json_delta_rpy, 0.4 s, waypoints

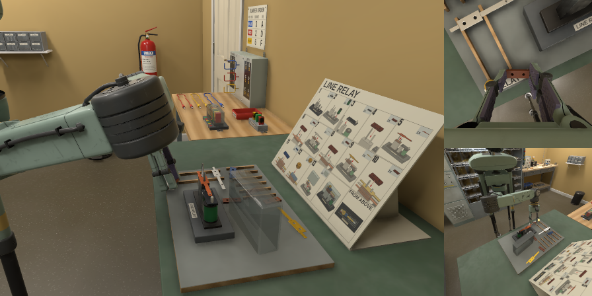R 528 233 883, 33 -7 -94, -17 -99 1, 43. Base. Camera 696 -510 1266, -5 93 -37, 100 5 1

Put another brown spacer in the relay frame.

{"arm": {"position": {"x": 1.3, "y": 0.5, "z": 22.0}, "rotation": {"roll": 0.2, "pitch": -0.8, "yaw": 0.1}, "grip": 0.28}, "base": {"forward": 0.0, "left": -0.3, "turn_left": 0.0}}
